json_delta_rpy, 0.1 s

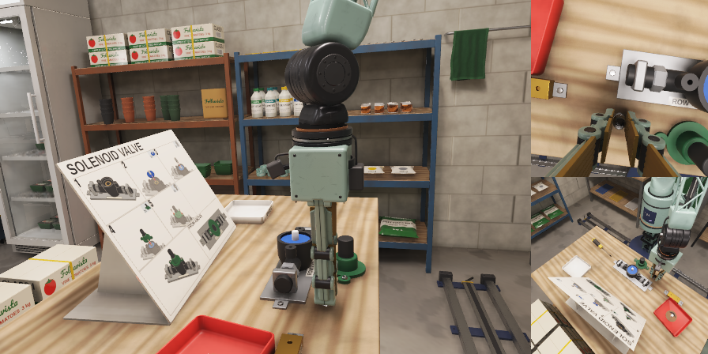R 597 367 32, 0 0 -100, 0 -100 0, 19. Camera 520 949 362, 27 -93 -23, -96 -27 -6

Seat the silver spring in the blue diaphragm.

{"arm": {"position": {"x": 0.0, "y": 0.0, "z": 6.0}, "grip": 0.08}}
